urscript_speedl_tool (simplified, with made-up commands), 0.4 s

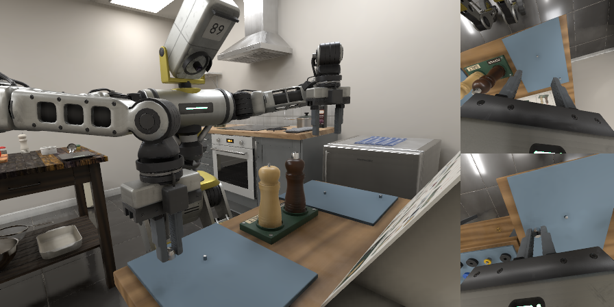R -109 221 357, 0 100 0, 72 0 69, 16. L 278 80 705, 0 100 0, 98 0 20, 60. Base. Camera 284, -1 19 98, 100 5 0

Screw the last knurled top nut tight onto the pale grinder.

right: speedl(in_tool([-0.015, 0.197, -0.116, 0.00, -0.01, -0.32]), a=5)
right: rq_move(233)
left: speedl(in_tool([0.000, 0.000, 0.000, 0.00, 0.00, 0.00]), a=5)
left: rq_move(117)
set_base([0.000, 0.000, 0.000])
